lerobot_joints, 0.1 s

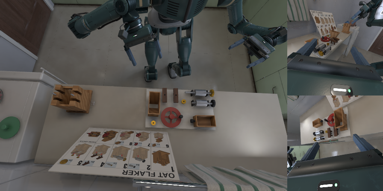R joints 56 68 -21 143 -98 90 76, 380 -219 237, 62 29 -73, -5 -92 -40, 110. L joints 1 33 22 122 -67 76 -53, 389 217 190, 35 -93 -7, -93 -34 -10, 110. Torso joints 304. Base. Camera 690 -255 739, -29 1 -96, 11 99 -2
{"right_j1.pos": 55.9, "right_j2.pos": 68.2, "right_j3.pos": -21.3, "right_j4.pos": 142.6, "right_j5.pos": -97.7, "right_j6.pos": 89.8, "right_j7.pos": 75.5, "right_grip.pos": 100, "left_j1.pos": 1.4, "left_j2.pos": 33.3, "left_j3.pos": 22.3, "left_j4.pos": 121.9, "left_j5.pos": -67.2, "left_j6.pos": 75.9, "left_j7.pos": -53.3, "left_grip.pos": 100, "t1.pos": 304.4, "forward.pos": 0.0, "left.pos": 0.0, "turn_left.pos": 0.0}

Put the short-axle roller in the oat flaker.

{"right_j1.pos": 55.9, "right_j2.pos": 68.2, "right_j3.pos": -21.2, "right_j4.pos": 142.7, "right_j5.pos": -97.7, "right_j6.pos": 89.8, "right_j7.pos": 75.5, "right_grip.pos": 100, "left_j1.pos": 1.4, "left_j2.pos": 33.3, "left_j3.pos": 22.4, "left_j4.pos": 121.9, "left_j5.pos": -67.2, "left_j6.pos": 75.9, "left_j7.pos": -53.3, "left_grip.pos": 100, "t1.pos": 304.4, "forward.pos": 4.7, "left.pos": -15.4, "turn_left.pos": 1.1}
